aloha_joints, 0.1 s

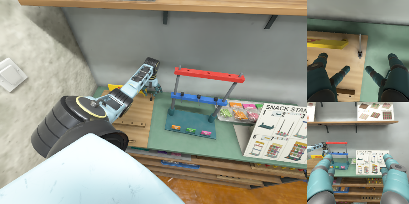R joints 53 137 -88 127 28 59 142, 331 -378 423, 74 67 -5, 67 -74 0, 112, tips 19 -66 131, 19 66 131, -19 66 131, -19 -66 131. L joints 31 33 4 57 23 -94 114, 488 516 85, -3 5 -100, 70 -71 -6, 112, tips 18 75 127, 19 -75 127, -19 -27 131, -19 27 131. Torso joints 824. Base. Head 48 50. Camera 103 57 700, 43 48 -77, 74 -67 0
[0.540, 0.580, 0.067, 0.992, 0.394, -1.642, 1.994, 1.00, 0.018, 0.075, 0.127, 0.019, -0.075, 0.127, -0.019, -0.027, 0.131, -0.019, 0.027, 0.131, 0.933, 2.399, -1.531, 2.216, 0.486, 1.036, 2.470, 1.00, 0.019, -0.066, 0.131, 0.019, 0.066, 0.131, -0.019, 0.066, 0.131, -0.019, -0.066, 0.131, 0.824, 0.000, 0.000, 0.000, 0.839, 0.874]

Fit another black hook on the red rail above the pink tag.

[0.563, 0.568, 0.102, 0.951, 0.371, -1.602, 2.102, 1.00, 0.018, 0.075, 0.127, 0.019, -0.075, 0.127, -0.019, -0.027, 0.131, -0.019, 0.027, 0.131, 0.933, 2.399, -1.531, 2.216, 0.486, 1.036, 2.470, 1.00, 0.019, -0.066, 0.131, 0.019, 0.066, 0.131, -0.019, 0.066, 0.131, -0.019, -0.066, 0.131, 0.824, 0.000, 0.000, 0.000, 0.839, 0.874]
